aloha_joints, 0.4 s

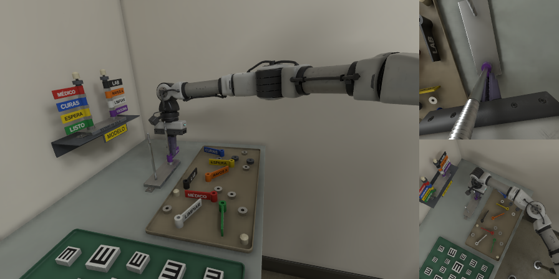R joints 11 85 -93 41 -82 85 -96, 901 151 48, -10 13 -99, 81 59 -1, 4. Torso joints 658. Camera 256 467 381, 73 -57 -38, -63 -78 -5
[0.186, 1.483, -1.627, 0.722, -1.423, 1.491, -1.679, 0.03, 0.658]

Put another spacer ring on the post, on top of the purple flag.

[0.186, 1.480, -1.628, 0.723, -1.424, 1.487, -1.679, 0.13, 0.657]
